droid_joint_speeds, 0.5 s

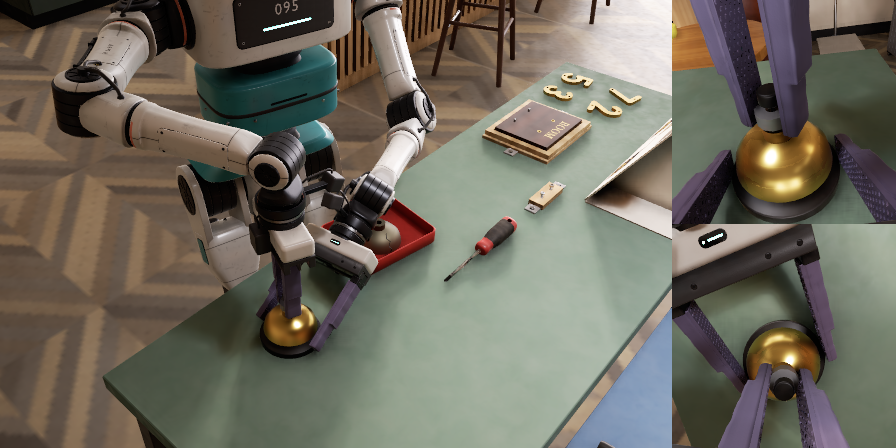R joints 95 36 -99 76 -85 85 137, 557 -232 925, 0 0 -100, 99 -13 0, 25. L joints 44 -4 -55 66 -123 37 -29, 556 -232 868, 34 -82 -47, -93 -38 -1, 98. Torso joints 366. Base. Camera 1235 -550 1677, -67 40 -63, 52 85 -1

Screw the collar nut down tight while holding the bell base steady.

[0.00, 0.00, 0.00, 0.01, 0.00, 0.00, 0.78, 0.71, 0.00, 0.00, 0.00, 0.00, 0.00, 0.00, 0.00, 0.31, 0.000, 0.000, 0.000, 0.000]
